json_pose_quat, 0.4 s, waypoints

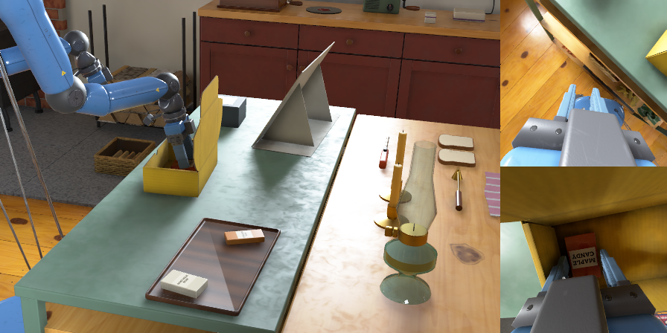R 525 -35 31, 23 -13 -97, -47 -88 0, 62. L 352 241 118, 43 0 -90, 0 -100 0, 30. Base. Camera 106 -1846 819, 29 87 -40, 95 -31 3
{"right": {"position": [0.525, -0.035, 0.031], "rotation": [0.034, 0.962, -0.241, 0.126], "gripper": 0.062}, "left": {"position": [0.352, 0.241, 0.118], "rotation": [0.001, 0.976, -0.001, 0.218], "gripper": 0.030}, "base": [0.000, 0.000, 0.000]}

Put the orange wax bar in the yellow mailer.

{"right": {"position": [0.510, -0.064, 0.101], "rotation": [0.033, 0.962, -0.241, 0.126]}}
